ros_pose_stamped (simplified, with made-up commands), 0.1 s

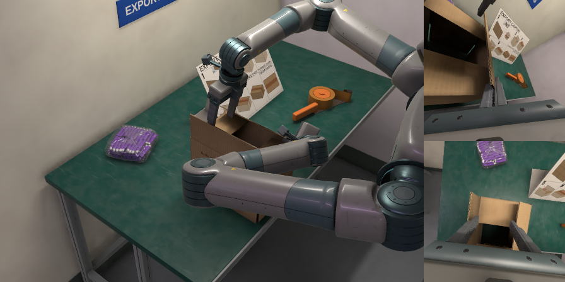R 651 -102 286, 18 -3 -98, -19 -98 0, 90. L 453 -186 228, 50 -68 -54, -13 -67 73, 3. Base. Camera 99 956 1204, 37 -67 -64, -88 -48 0
right_pose: {position: {x: 0.6513, y: -0.1023, z: 0.2859}, orientation: {x: 0.991, y: -0.098, z: 0.089, w: 0.006}}
right_gripper: {position: 0.0899}
left_pose: {position: {x: 0.4531, y: -0.1860, z: 0.2284}, orientation: {x: 0.875, y: 0.047, z: 0.267, w: 0.401}}
left_gripper: {position: 0.0031}
base: {forward: 0.0000, left: 0.0000, turn_left: 0.000}

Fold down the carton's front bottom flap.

right_pose: {position: {x: 0.6239, y: -0.0867, z: 0.3419}, orientation: {x: 0.991, y: -0.098, z: 0.087, w: 0.007}}
left_pose: {position: {x: 0.4531, y: -0.1850, z: 0.2251}, orientation: {x: 0.836, y: 0.075, z: 0.237, w: 0.490}}
left_gripper: {position: 0.0000}
base: {forward: -0.0001, left: 0.0000, turn_left: 0.000}
